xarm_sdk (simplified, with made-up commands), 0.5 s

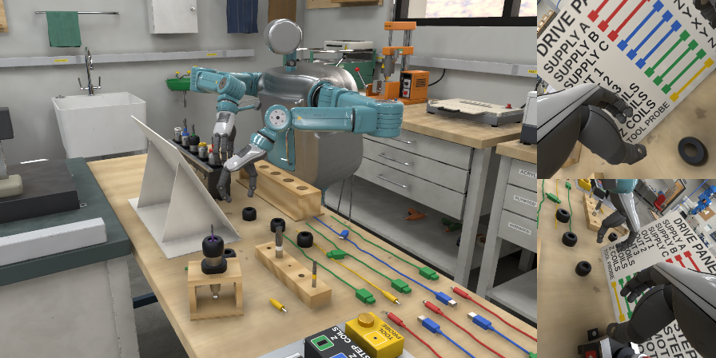R 459 204 140, 0 0 -100, 71 70 0, 47, tips 15 16 124, 24 78 125, 6 78 125. L 512 396 98, 0 0 -100, -100 9 0, 48, tips 15 -15 124, 24 -78 125, 7 -78 125. Base. Camera 971 1354 521, -47 -82 -34, -87 50 0
right.set_servo_cartesian([459.0, 204.4, 139.5, 180.0, 0.3, 134.5])
right.set_gripper_position(420)
right.move_thumb(15.3, 15.6, 124.0)
right.move_index(23.5, 78.0, 125.0)
right.move_middle(6.0, 78.1, 124.7)
left.set_servo_cartesian([511.6, 396.2, 98.1, -179.9, 0.0, -95.3])
left.set_gripper_position(424)
left.move_thumb(15.3, -15.2, 124.2)
left.move_index(24.0, -78.2, 125.1)
left.move_middle(6.6, -78.2, 125.4)
base.move(0.0, 0.0, 0.0)

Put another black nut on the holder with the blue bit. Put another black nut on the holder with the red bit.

right.set_servo_cartesian([459.1, 204.3, 140.0, 179.9, 0.2, 134.7])
right.set_gripper_position(418)
right.move_thumb(15.4, 15.9, 123.9)
right.move_index(23.5, 78.1, 125.0)
right.move_middle(5.9, 78.1, 124.6)
left.set_servo_cartesian([511.9, 395.6, 98.3, -179.8, -0.1, -95.3])
left.set_gripper_position(421)
left.move_thumb(15.4, -15.3, 124.2)
left.move_index(24.0, -78.0, 125.1)
left.move_middle(6.5, -77.8, 125.3)
base.move(0.0, 35.5, 0.0)
